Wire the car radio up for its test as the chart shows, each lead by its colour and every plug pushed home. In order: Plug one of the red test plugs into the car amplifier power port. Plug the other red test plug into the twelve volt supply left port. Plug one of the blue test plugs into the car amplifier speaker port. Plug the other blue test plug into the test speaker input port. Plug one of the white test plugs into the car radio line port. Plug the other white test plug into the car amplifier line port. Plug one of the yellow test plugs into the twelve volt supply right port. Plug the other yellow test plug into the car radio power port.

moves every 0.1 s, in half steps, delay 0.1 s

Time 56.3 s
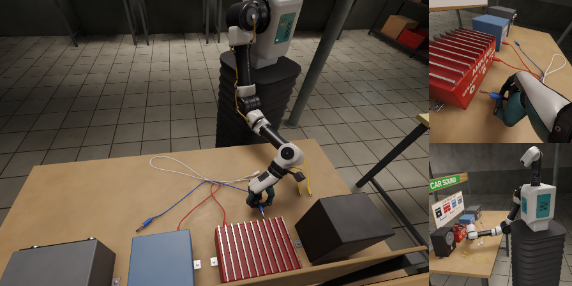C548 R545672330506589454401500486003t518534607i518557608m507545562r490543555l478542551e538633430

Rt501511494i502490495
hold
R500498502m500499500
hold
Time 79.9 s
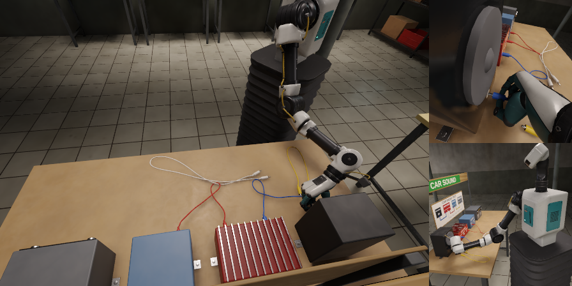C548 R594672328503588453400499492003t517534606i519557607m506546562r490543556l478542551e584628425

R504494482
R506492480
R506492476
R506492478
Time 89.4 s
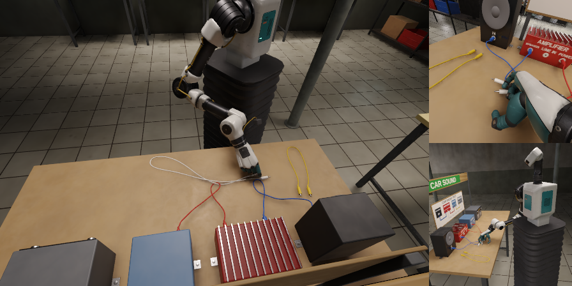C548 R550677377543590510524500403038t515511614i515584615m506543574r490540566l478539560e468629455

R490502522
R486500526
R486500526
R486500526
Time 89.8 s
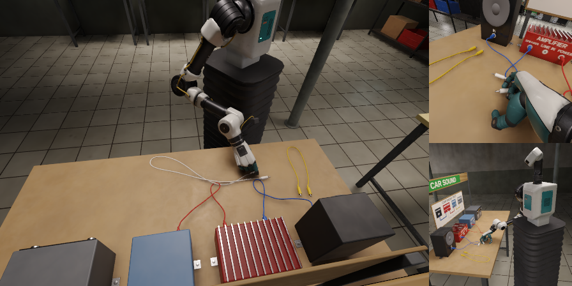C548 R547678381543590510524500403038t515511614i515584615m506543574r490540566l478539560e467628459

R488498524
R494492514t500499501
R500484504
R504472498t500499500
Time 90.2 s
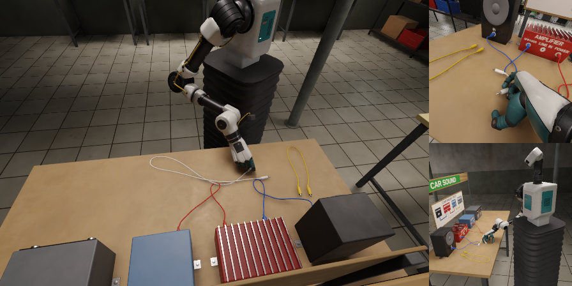C548 R545677385543590510524500403038t515510614i515584615m506543574r490540566l478539560e463625462

R504466498
R506474498
hold
hold
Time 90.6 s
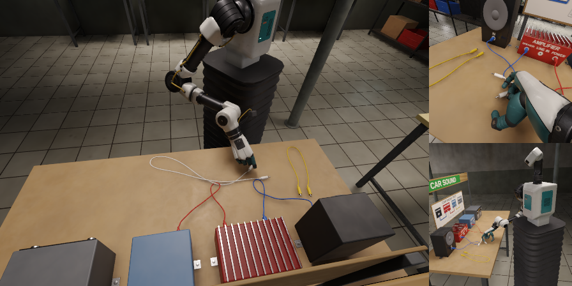C548 R545672385543590511524500403039t515510614i515584615m506543574r490540566l478539560e460623460

hold
hold
hold
R502498500
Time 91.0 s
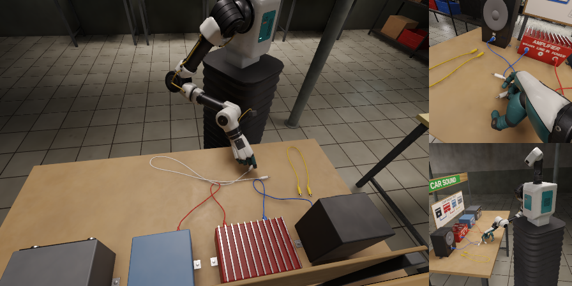C548 R545672385543590511524500403039t515510614i515584615m506543574r490540566l478539560e461623459

hold
hold
hold
hold
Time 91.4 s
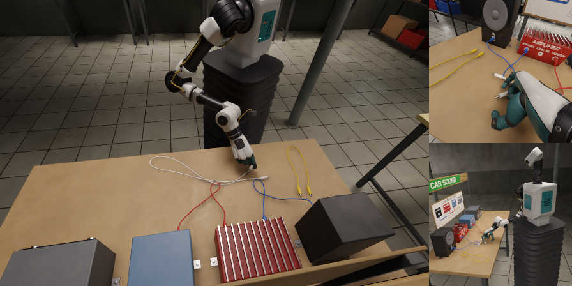C548 R545672385543590511524500403039t515510614i515584615m506543574r490540566l478539560e460623459

hold
R512486476500494500500t500501498i500498497
R522476448500490500500t502512492i502488492
R533472416500484500500t500508499i500492499m500500499r500500499l500500499
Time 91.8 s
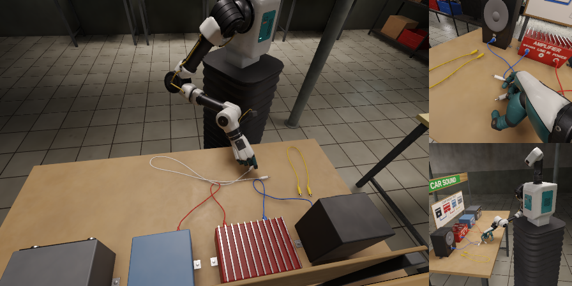C548 R546670382543589511526500404037t515511613i515582613m506543574r490540566l478539560e460623457

R537480404502482500500t500502497i500498496m500500501r500499500l501500500
R531500422500486500500t500499497i500500498r500500501
R522518452500490500500t501504496i500501497m500500501r500500501
R510522482t500501498i500497499
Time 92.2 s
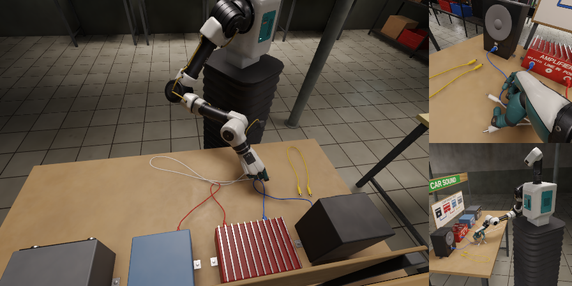C548 R552669365542589517536500407028t516517608i516576608m506543575r490540566l479539560e464623437

R504508494t500504499i500498499
R502502500498500500500t501508498i502490497m500500498r500500498l500501498
R502498500t501503500i501498500m500501500r500500499l500501500
Rt501505499i501494499m500500499r500500499l500500499
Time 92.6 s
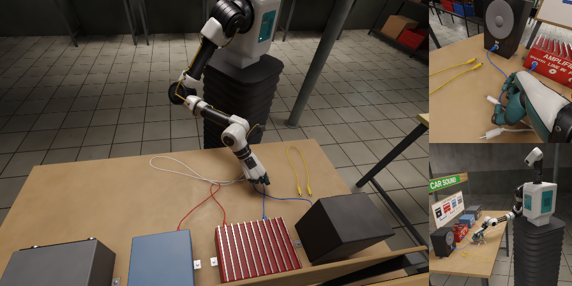C548 R553672364542589517538500408018t517524606i517570606m506543574r490540566l479539559e468625436

Rt500498500i499503501m500500501r500500501l500500501
Rt500498500
Rl500500501
hold
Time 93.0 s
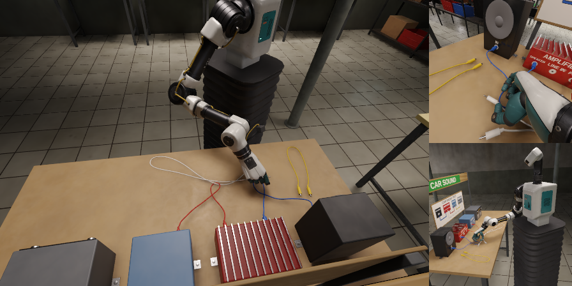C548 R553671364542589517538500407019t517523606i517571607m506543574r490540566l479539559e468625437

hold
hold
R502498502
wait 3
R512516506t500505500i500495500
R522536510
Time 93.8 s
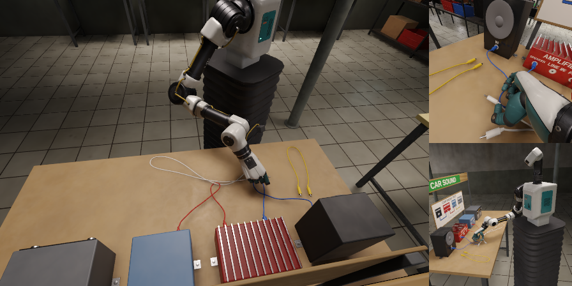C548 R553672364542589517538500407020t517522606i517572607m506543574r490540566l479539560e468625437

R520540508
R510530504i500495500
R502520500
R500512500t500497500i501495500
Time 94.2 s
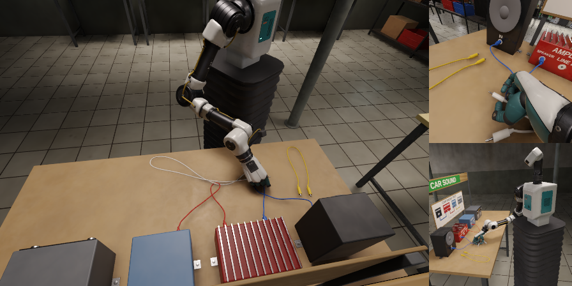C548 R556679365542589517538500408012t517527606i517565607m506543574r490540566l479539560e475630441

Rt500496500i501495500
R502502502i501495500
Ri500495501
Ri500495500
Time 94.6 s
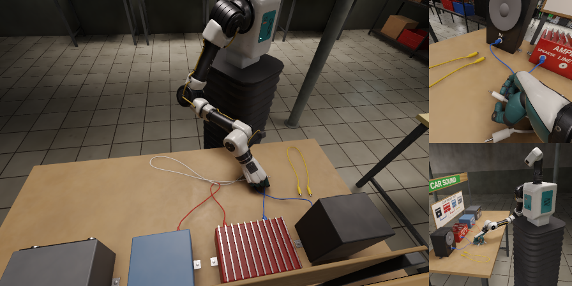C548 R556680365542589517538500407011t517525605i519560608m506543574r490540566l479539560e475631442

Ri500495500
Ri501495500
Ri501495500
Ri501495500
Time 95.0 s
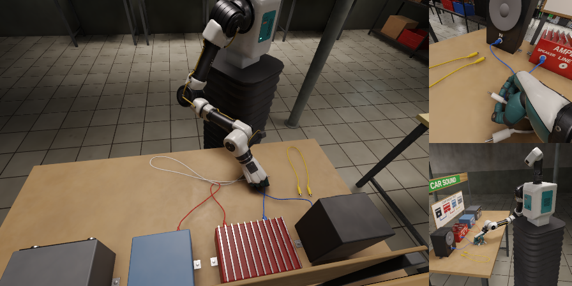C548 R556680365542589517538500408009t517525606i519554608m506543574r490540566l479539560e475631442

Ri500495499
Ri500496499
Rt500503500i501497498m500500499r500500499l500500499
Rt500507499i501494496m500500497r500500497l500500497
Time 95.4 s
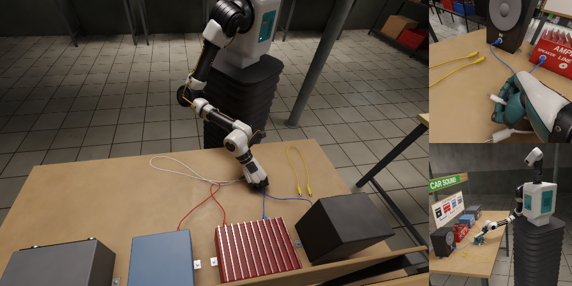C548 R556680365542589517538500407007t517525605i519550608m506543574r490540566l479539560e475631442

Rt501510498i502492494l501500497
Rt500509498i501491494m500500497r500500497
Rt500508497i502489493m500500497r500500497l501501498
R502500500t500510495i503486490m500500497l500500498
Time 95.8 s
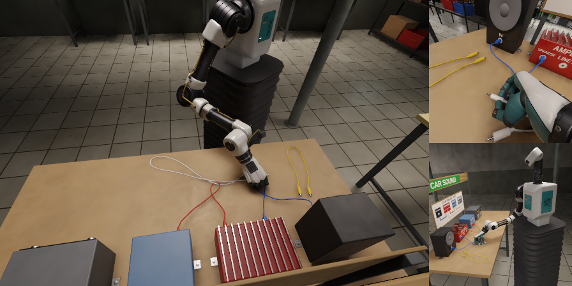C548 R556680365542589517538500407002t518531607i519552609m506543571r490540563l479539557e475631442

R502488500t501517490i504479483m500500497r500500497l500500498
R502472500t502520487i506476479m500500497r500500497l500500498
R498458498500508500500t502518488i506477480m500500497l500501498
R492456494500520500500t501514491i505480484m500500497r500501497l500501498
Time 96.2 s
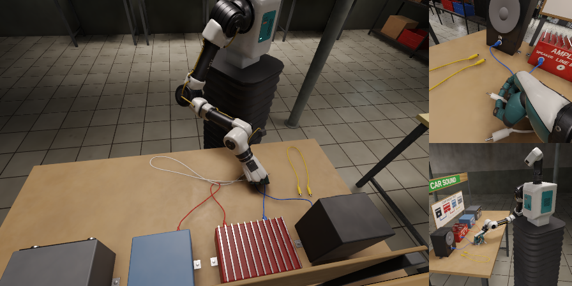C548 R556677365542589517537500407000t518533607i519553610m506544567r490540559l479540554e474630441

R480464488500538500500t501509494i504484489m500500497l500501498
R468476482500550502500m500500497r500501498l500501498
R458486478500558502500m500501498
R456492474500560500500t500511492i504482486r499501499l500501499
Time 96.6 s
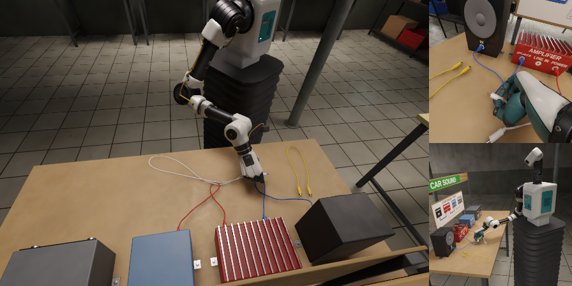C548 R551671362544590505510500401000t519533607i519553610m507544563r490541557l478541551e472629443

R454498472500562500500t501513491i505480484
R458502474500562502500t501516489i505478482m500501500r499502499
R468504480500554502500t501518488i506477480
R480506486500542502500t501520486i506475478
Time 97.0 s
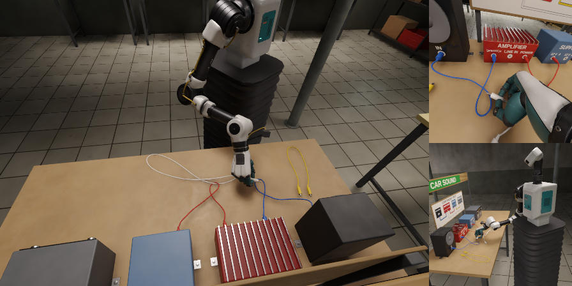C548 R541670355542590486467500405001t519533607i519553610m507545563r490542556l478542551e475632447

R490504494500526502500
R498500498t502518488i506476480
Rt501513491i505479484m500500499r500501499l500500499
Rt500509493i504483487
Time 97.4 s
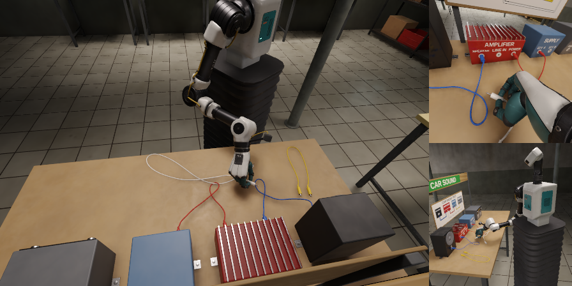C548 R539671354539590480453500412001t518533607i519553610m507545563r490543556l478542551e480634448

Rt500507494i504484489
B500499500
Rl501500501 B499495498
B497489496
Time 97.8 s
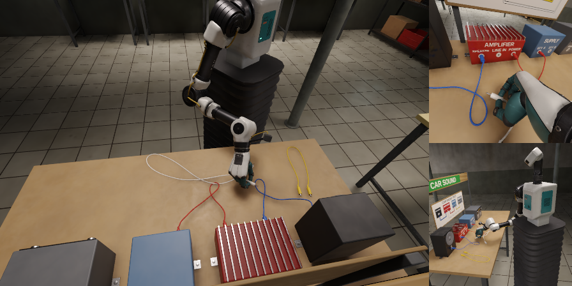C548 R539671354539590480453500412001t518533607i519553610m507545562r490544555l478542550e480634448

B496483494
B495478492
B494473490
B492469489
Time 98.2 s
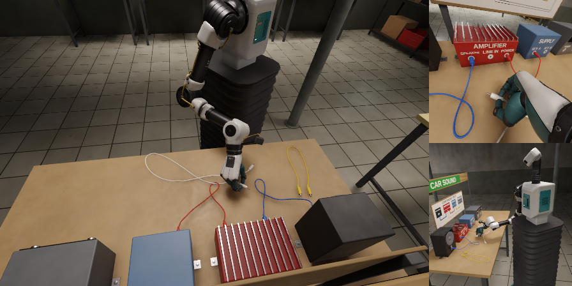C548 R529671349538590479452500413001t518533607i519553610m507545562r490544555l478542550e474634445

B491465487
B491461486
B491459485
B490457484
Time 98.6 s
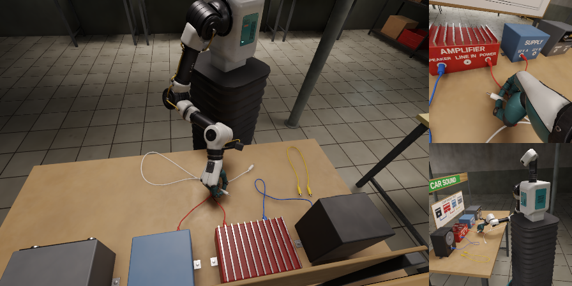C548 R509671342538590477448500414002t518533607i519553610m507545562r490544555l478542550e459634440

B489456484
B489456484
B489456484
B489456484
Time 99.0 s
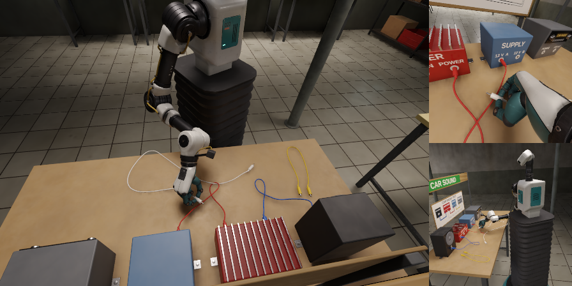C548 R485671334536590476444500417002t518533607i519553610m507545562r490544555l478542550e440634435

B490458484
B491460485
B491464487
B492467488
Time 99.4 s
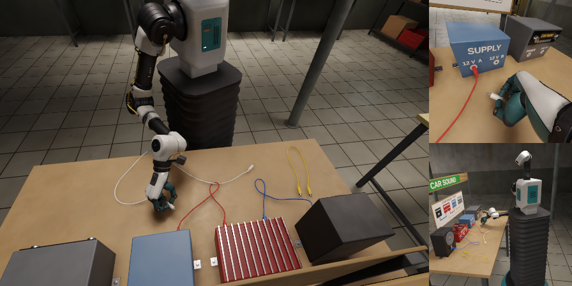C548 R462671327535590474440500420002t518533607i519553610m507545562r490544555l478542550e421634430

B493472490
B495477492
B496481493
B497487495
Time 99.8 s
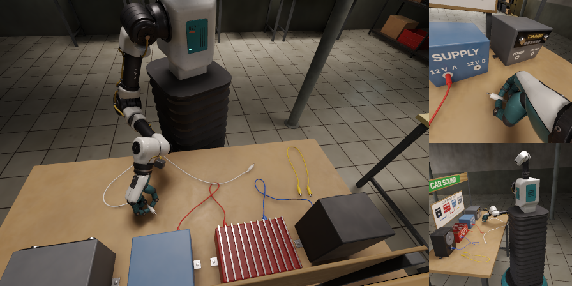C548 R447671324535590473438500421002t518533607i519553610m507545562r490544555l478542550e408634428

B498493498
hold
hold
hold
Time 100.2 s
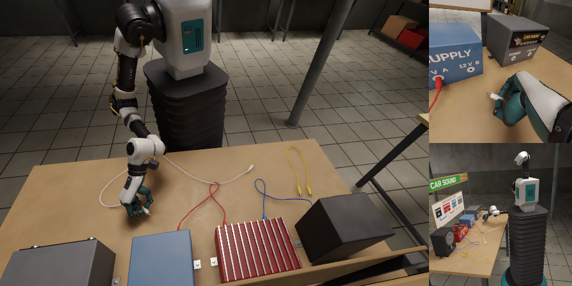C548 R444671323534590473438500422002t518533607i519553610m507545562r490544555l478542550e404634427

hold
hold
hold
hold
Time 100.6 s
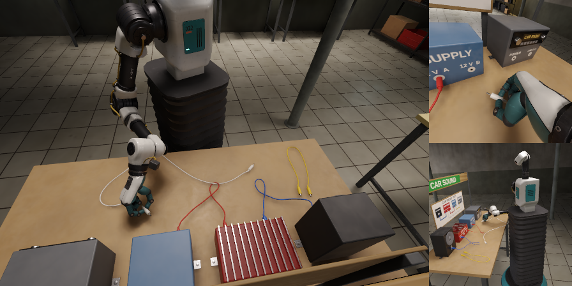C548 R444671323534590473438500422002t518533607i519553610m507545562r490544555l478542550e404634427

hold
hold
R477490494500512500500
R446482485500524500500
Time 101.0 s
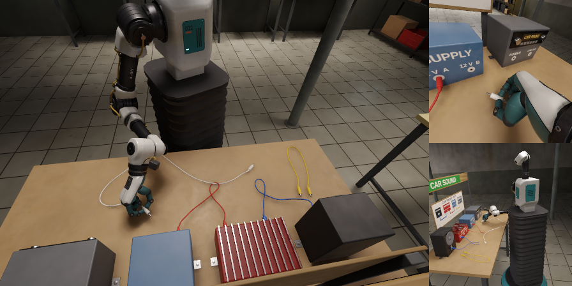C548 R443671323534590473437500422002t518533607i519553610m507545562r490544555l478542550e404634427

R414476475500532500500
R392476467500536502500
R379478463500538502500
R381480463500536502500
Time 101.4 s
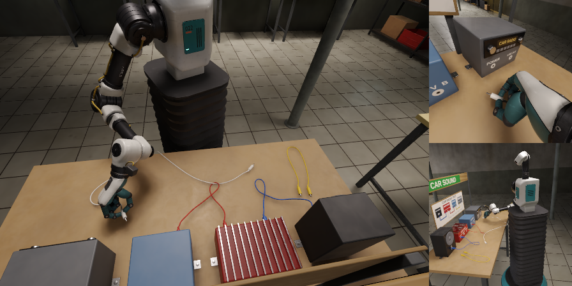C548 R424667317527590465421500439002t518533607i519553610m507545562r490544555l478542550e391626420

R381484461500536502500i504484488m500500501r500500501
R384486456500538500500t500508494i504483487
R387496452500540500500i504484488
R401508449500538502500t500510493i504482486
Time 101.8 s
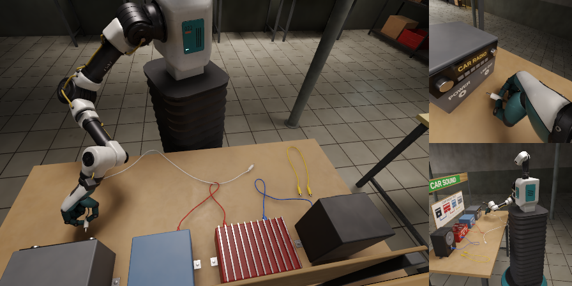C548 R399665308517590460408501462001t518533607i519553610m507545562r490544556l478542551e375609408

R438524452500526502500t501512492i505480485
R479536461500514502500t500514490i505479482
R502528475t501516489i506477480
R506514491t501519487i506476478
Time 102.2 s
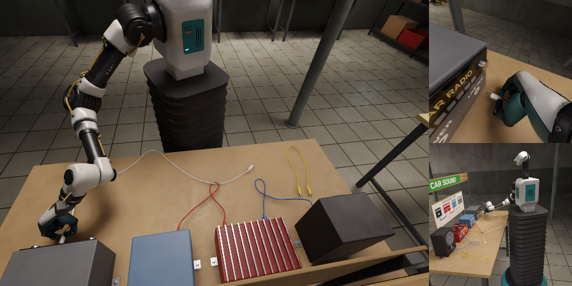C548 R387671299510590458403500478001t518533607i519553610m507545563r490544556l478542551e381613402

R506502499500500500500t501518488i506476479r500500499
Rt501513491i505479483m500500499l500500499
Rt500509494i504483487r500500498
Rt500507494i504484488r500500499
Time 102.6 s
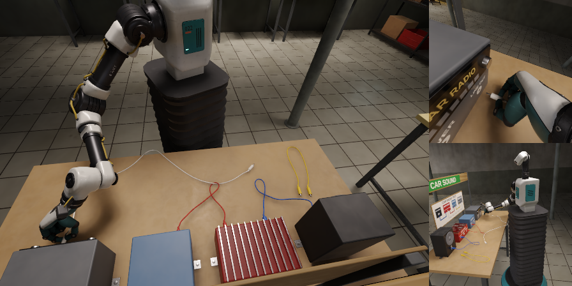C548 R387672298510590458402500478001t518533607i519553610m507545562r490544556l478542550e385616401

hold
Rm500500501l500500501
hold
R503496495
R506496487500504502500
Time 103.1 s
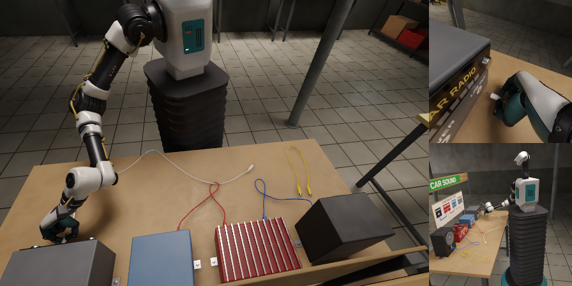C548 R387672298510590458402500478001t518533607i519553610m507545562r490543555l478542550e385616401

R507496482
R507498482
R505496485
R504496489
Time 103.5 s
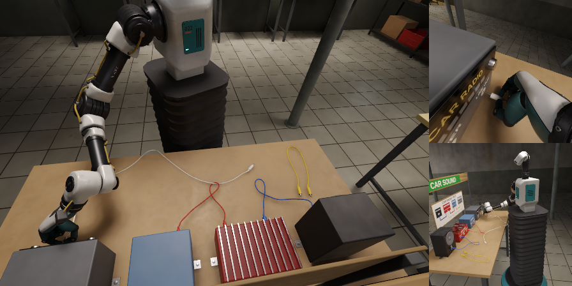C548 R388672295508590458402500480001t518533607i519553610m507545562r490543555l477542551e389618399

R503496493
R503498493
R503496493
R503494493
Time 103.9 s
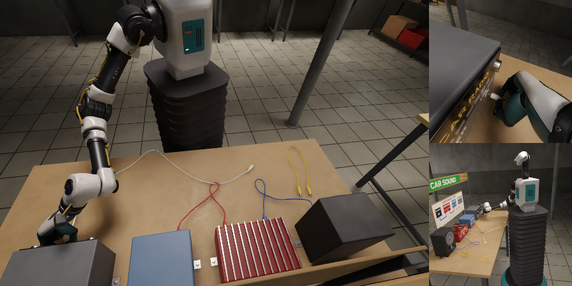C548 R388672293508590458402500480001t518533607i519553610m507545562r490543555l477542551e391619397

R503494493t500510493i504482486r500500501l501500500
Rt501512492i505480484
R503496495t501514490i505479482
Rt502516489i506477480
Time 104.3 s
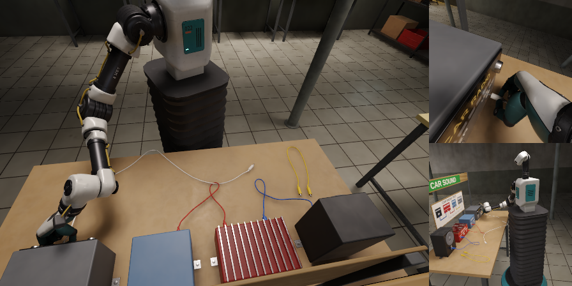C548 R388671292508590458402500480001t517533607i519553610m507545562r490543556l478542551e392619397

Rt502518487i506475478
Rt503519487i507475477
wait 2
R504494491
R506494489
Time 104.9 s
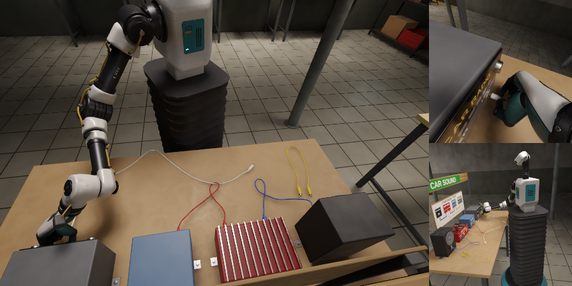C548 R388672292508590458402500480001t517533607i519553610m507545562r490543556l478542551e392619396

R508492486
R508492486498500500500
R509492482
R509494482
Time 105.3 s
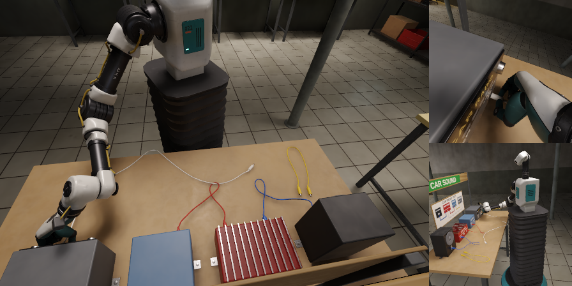C548 R388671291508590458402499480001t517533607i519553610m507545563r490543556l478542551e394620395

R509492482
hold
R509492482
R510496486
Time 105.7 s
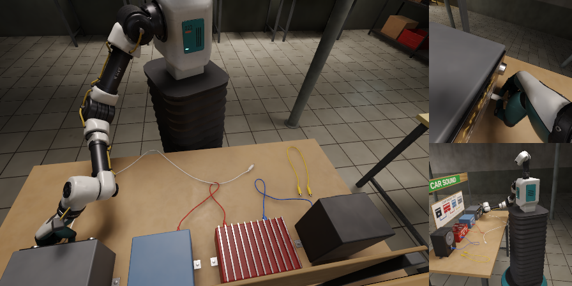C548 R389671290508590458402499480001t517533607i519553610m507545563r490543556l478542551e395620394

hold
R508496488
R506496487
R506494487
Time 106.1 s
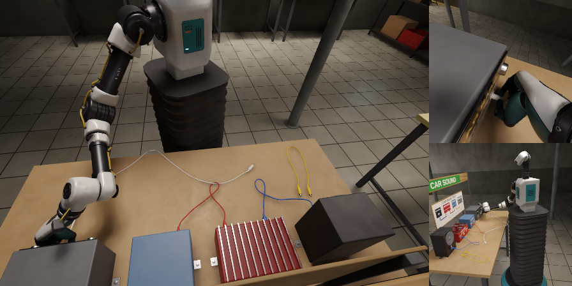C548 R389671290508590458402499480001t517533607i519553610m507545563r490543556l478542551e396620394

R505494493
R504496499
R503496504
R503498504
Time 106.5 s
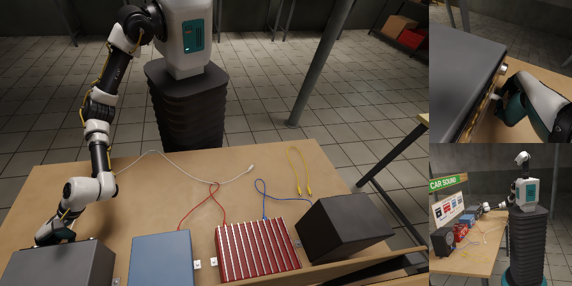C548 R389671290508590457402499480001t517533607i519553610m507545563r490543556l478542551e395620395

R503496504
Rt502517488i506476480
Ri506477481
Rt501512491i505480485m500500499r500500499l500500499
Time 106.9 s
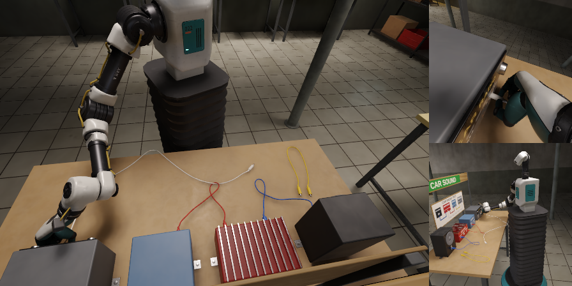C548 R389671290508590457402499480001t518533607i519553610m507545563r490543556l478542551e394620395

Rt500508494i504484489
Rt500507494
hold
Rm500500501l501500501
Rt500506497i503488492l500500501
Rt500502499i501495498m500500501l500500501
R502494502t500499500i500501500m500500499l500500499
R502494502t500497500i500503500m500500499l500500499
R500490502t500495499i499504499
